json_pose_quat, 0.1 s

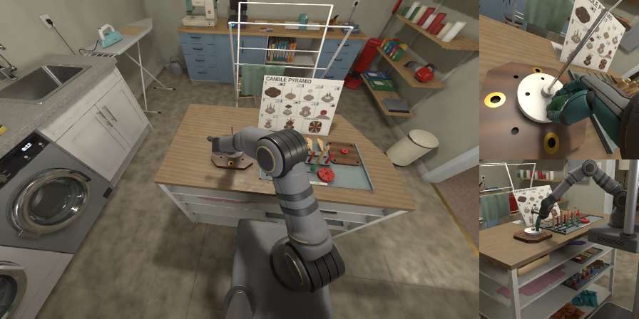R 516 259 66, 17 20 -96, 74 -67 -1, 18, tips 13 23 104, 20 54 105, 5 54 105. Base. Camera 12 168 708, 58 6 -81, 11 -99 0
{"arm": {"position": [0.516, 0.259, 0.066], "rotation": [0.057, -0.907, -0.400, -0.121], "gripper": 0.018, "thumb": [0.013, 0.023, 0.104], "index": [0.020, 0.054, 0.105], "middle": [0.005, 0.054, 0.105]}, "base": [0.000, 0.000, 0.000]}

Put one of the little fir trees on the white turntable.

{"arm": {"position": [0.516, 0.259, 0.061], "gripper": 0.003, "thumb": [0.013, 0.034, 0.101], "index": [0.019, 0.049, 0.104], "middle": [0.005, 0.049, 0.103]}}
